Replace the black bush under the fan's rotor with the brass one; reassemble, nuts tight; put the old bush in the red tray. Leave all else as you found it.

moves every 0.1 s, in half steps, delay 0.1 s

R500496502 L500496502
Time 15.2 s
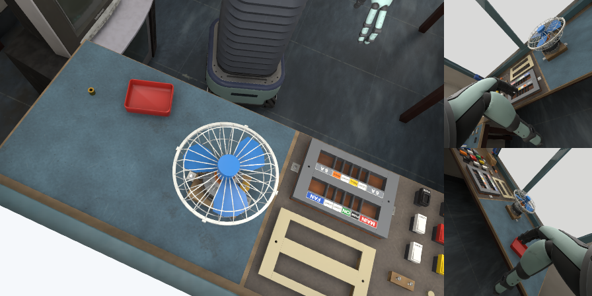C568 R505626418500600500497500400081t513490603i518589604m503590605e483638482 L590622377500600500503500600080t513510603i518411604m503410605e622624449

R500500502e469490499 L500500502e524494490
R502504501e413468496 L500506502e560488477
R502510501e377442493 L502512501e558492478
R500514502e372424490 L502514501e528506487
R500512502e388410488 L500510502e507514494
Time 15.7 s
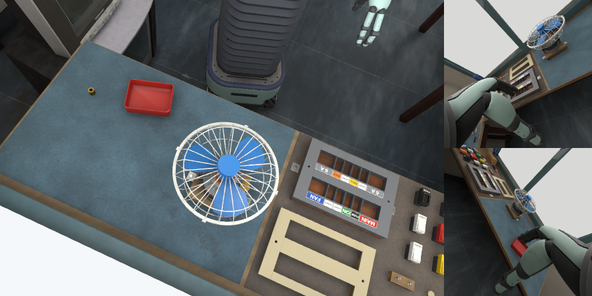C568 R506629418499600500497500400081t513490603i518589604m503590605e467632482 L590625377501600500503500600080t513510603i518411604m503410605e630623446

R501506504e408402485 L501506504e499512496
R501498504e433406487
Re466442494 L503496503
hold
hold
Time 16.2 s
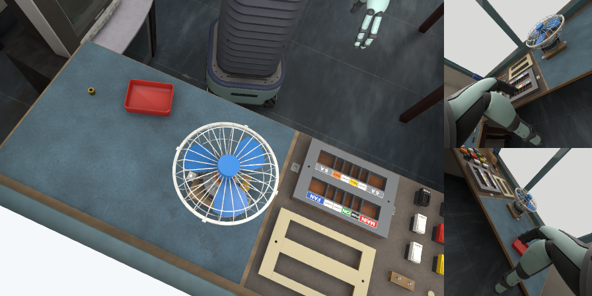C568 R505630418500600500497500400081t513490603i518589604m503590605e446610479 L590626377500600500503500600080t513510603i518411604m503410605e631625445

hold
hold
B505501498
B513503493
R501498498 B522506488
B531508484
